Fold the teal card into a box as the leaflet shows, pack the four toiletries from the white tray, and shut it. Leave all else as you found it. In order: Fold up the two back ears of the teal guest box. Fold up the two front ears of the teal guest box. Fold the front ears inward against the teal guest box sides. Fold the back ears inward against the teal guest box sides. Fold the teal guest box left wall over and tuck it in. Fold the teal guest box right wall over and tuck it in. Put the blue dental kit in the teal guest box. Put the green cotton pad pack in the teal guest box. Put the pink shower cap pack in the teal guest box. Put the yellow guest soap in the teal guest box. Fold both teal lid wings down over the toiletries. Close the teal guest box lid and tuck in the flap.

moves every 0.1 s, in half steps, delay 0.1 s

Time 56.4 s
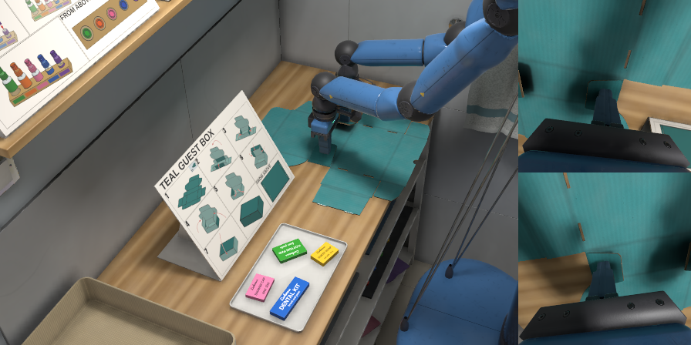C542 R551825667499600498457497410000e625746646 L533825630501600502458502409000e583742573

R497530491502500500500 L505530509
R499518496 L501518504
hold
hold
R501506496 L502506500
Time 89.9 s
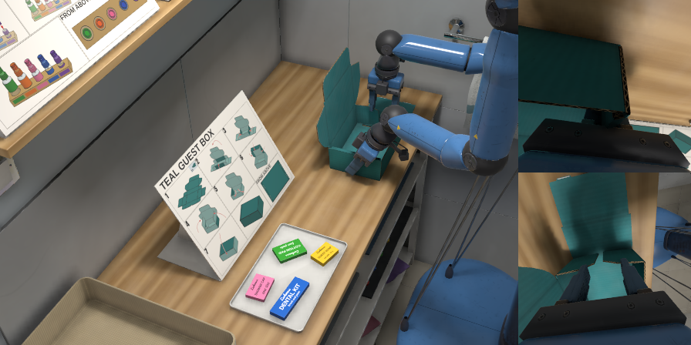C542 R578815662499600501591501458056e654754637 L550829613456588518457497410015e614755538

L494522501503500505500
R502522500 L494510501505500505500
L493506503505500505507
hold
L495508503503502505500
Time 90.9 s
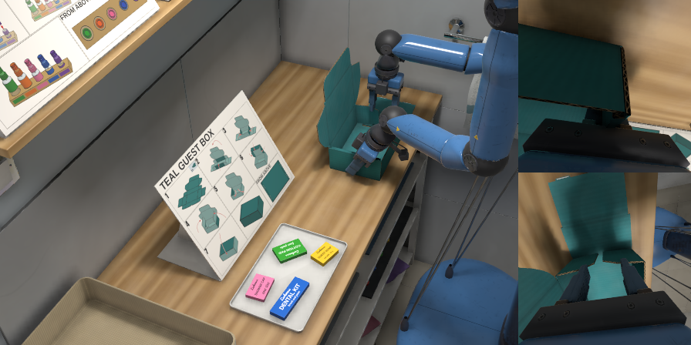C542 R578815662500600500591500458056e654754637 L550829614457588519458500409014e615755537

L494498501491502509500
L494492499488502510500
L492486497486500512500
L492492497488500510500
hold
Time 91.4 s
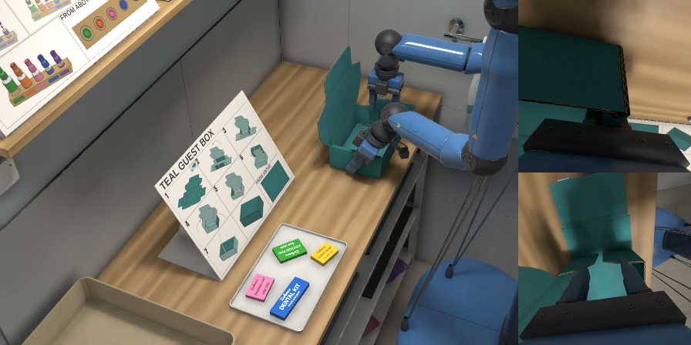C542 R579815662500600500591500458056e654754637 L550827613455588515458494410013e615755538

L492502497
hold
hold
hold
L494512499497500506507
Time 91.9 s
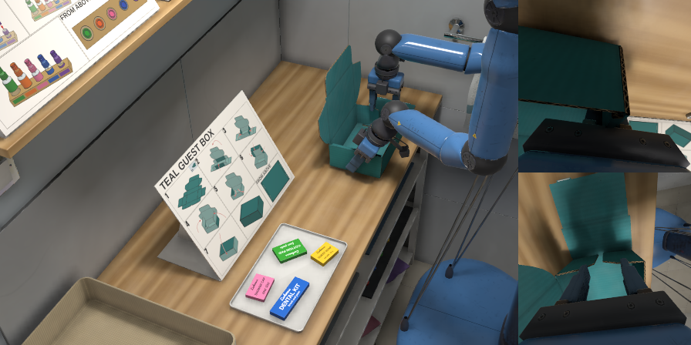C542 R579815662500600501591500458056e654754637 L550827614455588515457493410013e615755538

L494520499499500504500
L494524499
L494524499
L494526499495498505500
L496534501499498504507
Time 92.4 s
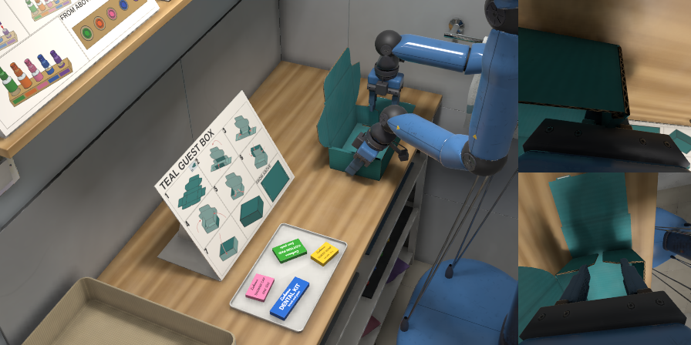C542 R578815662500600501591500458056e654754637 L550829613456588517457496410014e614755538

L496538499499498504500
L494536499501498504500
L494522501503498505500
L494510501505500505500
L495506503
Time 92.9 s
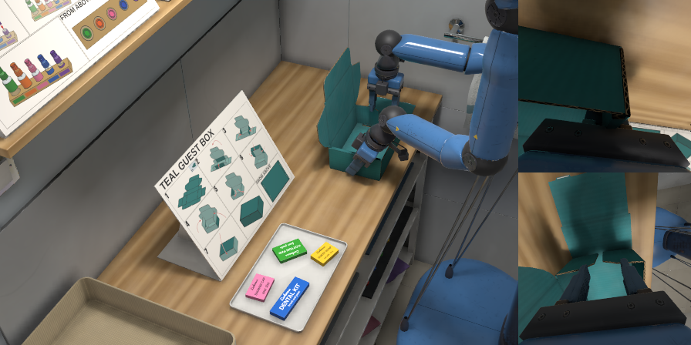C542 R578815662500600500591500458056e654754637 L550830613458589519458499409014e615755538

L495506503503500505500
hold
hold
R501518496500500500497 L495508503503500505490
R499514492
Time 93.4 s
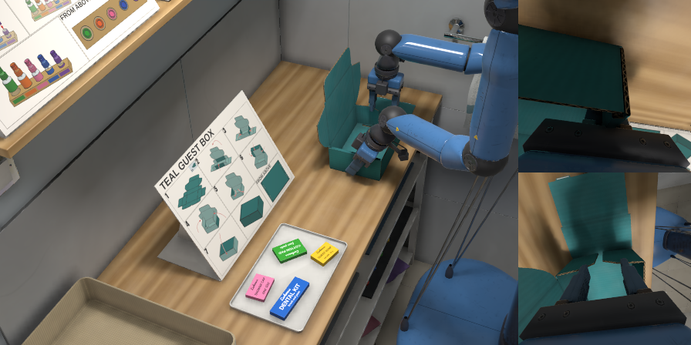C542 R578815662500600500591500458056e654754637 L550829614458589519458500409014e615755537

R498512490 L495506503
R496504489 L495504503
R494484501498502502500 L495502503
R491462517500510502500 L494500499
R498466524502538500500 L488500484501500504500
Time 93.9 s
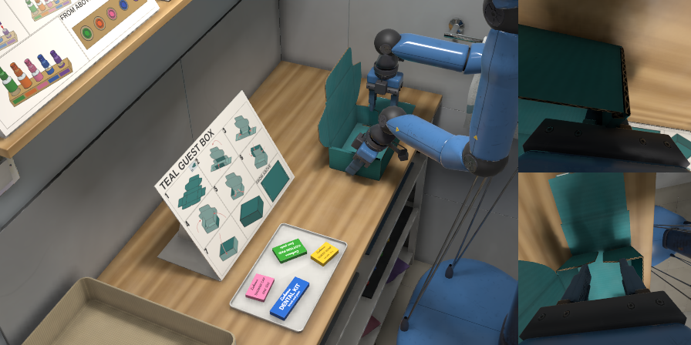C542 R577812661500600500590500457053e654754637 L550829614457588520458500409013e615755537

R510484526502566500500 L481502465
R516494525502582500500 L477502452
R519498523504586501500 L476502448
R519500523504588503500 L477502450
R519500523504588503500 L478502458
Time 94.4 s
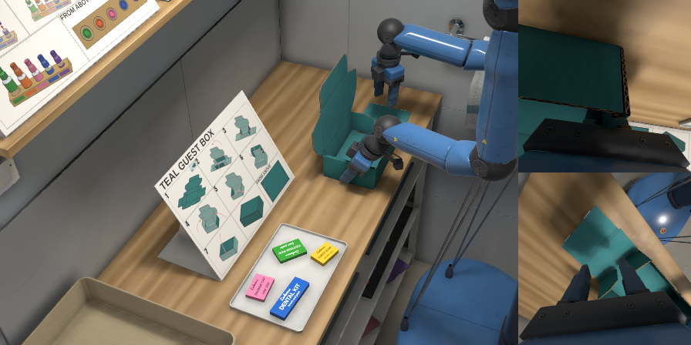C542 R581808668500600503544502410053e655754638 L545829603457588520458500409013e619754533

R518500525502588500500 L486508476
R520502527502584500500 L495514491
R521514536504572501500
R519526547504558501500 L499512496501502504500
R518544564504538499500
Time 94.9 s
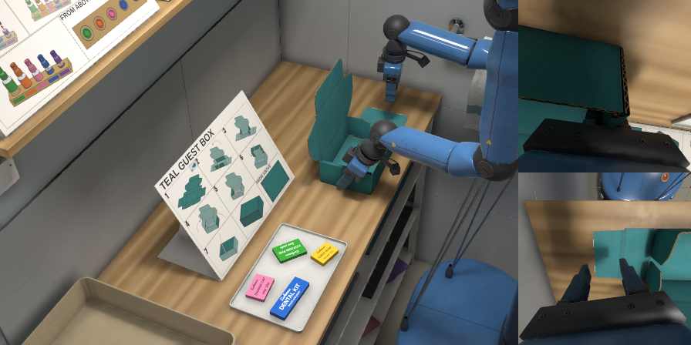C542 R586810676501600505470505405053e657754637 L543829599458589520458500409013e620754532

R519556576504518499500
R516554569504506499500
R512540554504500499500
R506522529
hold
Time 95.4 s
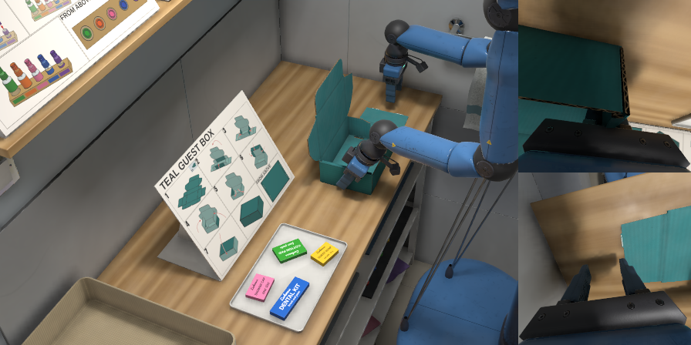C542 R591822693503600507457508410053e653754641 L543829599458589520458500409013e620754532

hold
hold
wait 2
L499512496
R496500499
hold
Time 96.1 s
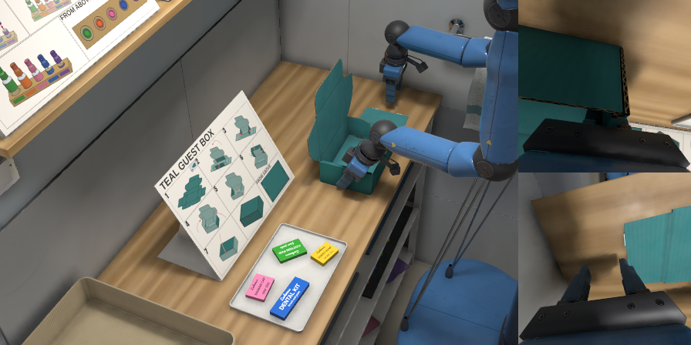C542 R591822693503600508457509410053e653754642 L543829599458589520458500409013e620754532

hold
hold
R498524500
R496546499500500498500
R496544497
R496532497
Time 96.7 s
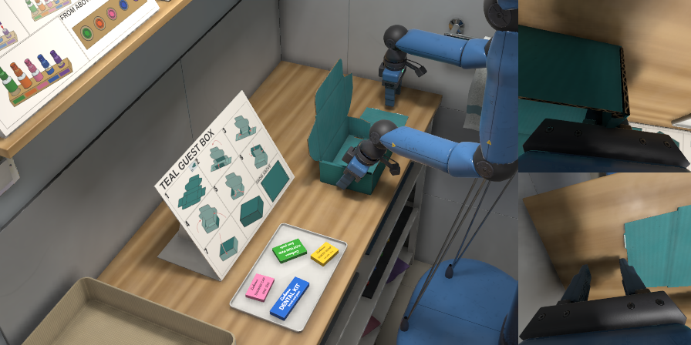C542 R591828693504600508457509410053e651754642 L543829599458589520458500409013e620754532

R495516493
R495504491
R495504491
R494502489498500500503
R495494491498500500503
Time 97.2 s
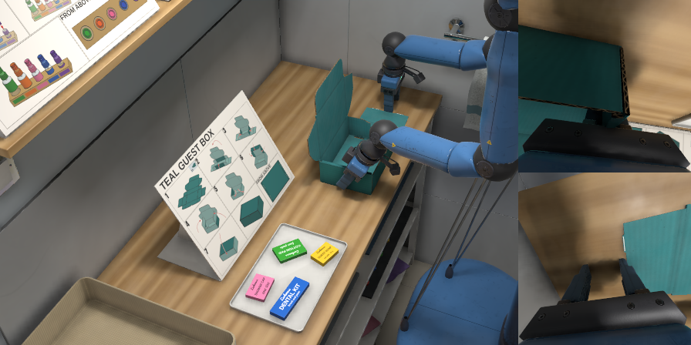C542 R590831692504600508457509410052e650754643 L543829599458589520457500409013e620754532

R497484495
R497472493
R496466489
R492462485
R491458480
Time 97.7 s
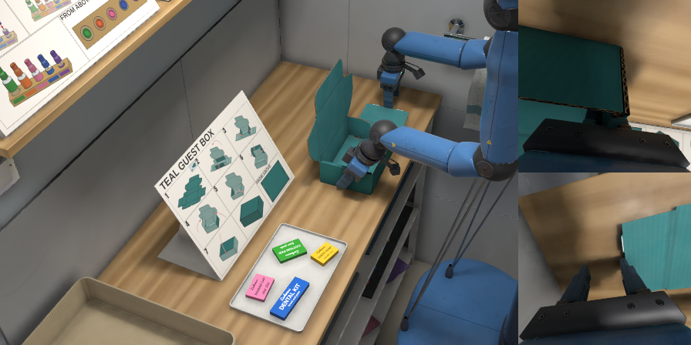C542 R589826691504600508458509410054e651754642 L543829599458589520458500409013e620754532

R488458474
R485460467
R482464461
R480468456
R478476456
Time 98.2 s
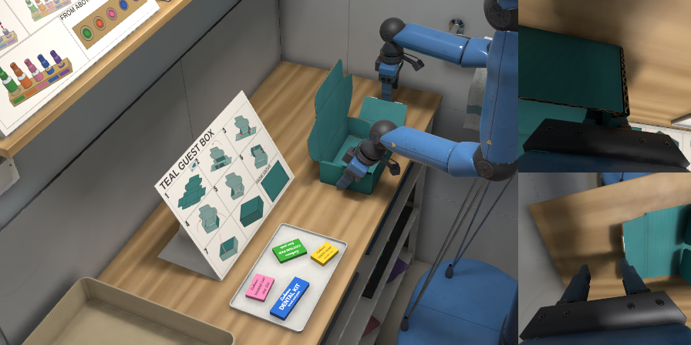C542 R586815685504600508458509410055e652754640 L543829599458589519458500409013e620754532

R483486463
R501506504
R521526546
R528536565498500502500
R527538563496500501500
